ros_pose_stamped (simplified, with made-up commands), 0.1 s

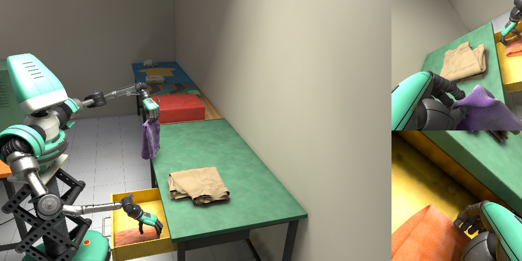R 592 -183 705, -4 -1 -100, 95 30 -4, 62, tips 15 8 124, 21 85 125, 4 85 125, -12 86 121, -27 88 109. L 522 342 1082, 6 -6 -100, -68 73 -8, 0, tips 22 -46 121, 30 -59 126, 5 -52 124, -12 -50 122, -27 -52 109. Base. Camera 875 -1353 1841, -4 90 -43, 100 5 1
right_pose: {position: {x: 0.5924, y: -0.1834, z: 0.7051}, orientation: {x: -0.590, y: -0.807, z: 0.013, w: 0.013}}
right_gripper: {position: 0.0620}
right_thumb: {thumb_x: 0.0152, thumb_y: 0.0081, thumb_z: 0.1241}
right_index: {index_x: 0.0210, index_y: 0.0848, index_z: 0.1250}
right_middle: {middle_x: 0.0036, middle_y: 0.0853, middle_z: 0.1248}
right_ring: {ring_x: -0.0123, ring_y: 0.0857, ring_z: 0.1213}
right_little: {little_x: -0.0273, little_y: 0.0878, little_z: 0.1088}
left_pose: {position: {x: 0.5221, y: 0.3423, z: 1.0817}, orientation: {x: -0.365, y: 0.930, z: -0.039, w: 0.016}}
left_gripper: {position: 0.0000}
left_thumb: {thumb_x: 0.0221, thumb_y: -0.0463, thumb_z: 0.1213}
left_index: {index_x: 0.0296, index_y: -0.0591, index_z: 0.1261}
left_middle: {middle_x: 0.0048, middle_y: -0.0518, middle_z: 0.1241}
left_ring: {ring_x: -0.0124, ring_y: -0.0497, ring_z: 0.1218}
left_little: {little_x: -0.0273, little_y: -0.0515, little_z: 0.1091}
base: {forward: 0.0000, left: 0.0000, turn_left: 0.000}

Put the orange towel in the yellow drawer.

right_pose: {position: {x: 0.6055, y: -0.1787, z: 0.7049}, orientation: {x: -0.590, y: -0.806, z: 0.028, w: 0.026}}
right_gripper: {position: 0.0618}
right_thumb: {thumb_x: 0.0145, thumb_y: 0.0082, thumb_z: 0.1239}
right_index: {index_x: 0.0209, index_y: 0.0852, index_z: 0.1248}
right_middle: {middle_x: 0.0036, middle_y: 0.0855, middle_z: 0.1248}
right_ring: {ring_x: -0.0123, ring_y: 0.0859, ring_z: 0.1213}
left_pose: {position: {x: 0.5221, y: 0.3424, z: 1.0818}, orientation: {x: -0.364, y: 0.930, z: -0.039, w: 0.016}}
left_thumb: {thumb_x: 0.0198, thumb_y: -0.0718, thumb_z: 0.1070}
left_index: {index_x: 0.0201, index_y: -0.0378, index_z: 0.1169}
left_middle: {middle_x: 0.0050, middle_y: -0.0454, middle_z: 0.1207}
left_ring: {ring_x: -0.0124, ring_y: -0.0496, ring_z: 0.1218}
base: {forward: 0.0000, left: 0.0002, turn_left: 0.000}
